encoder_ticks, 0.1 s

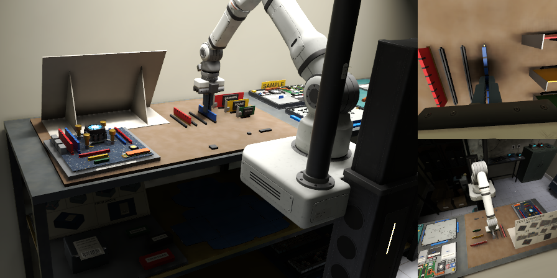R joints -3 45 95 0 39 2, 638 30 895, 1 0 -100, 1 -100 0, 5. Torso joints 554. Base. Camera -696 832 1430, 78 -48 -39, -50 -86 6
2015,2563,3129,2052,2494,2074,5,554,0,0,2048

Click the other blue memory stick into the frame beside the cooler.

2015,2558,3131,2052,2497,2074,0,554,0,0,2048
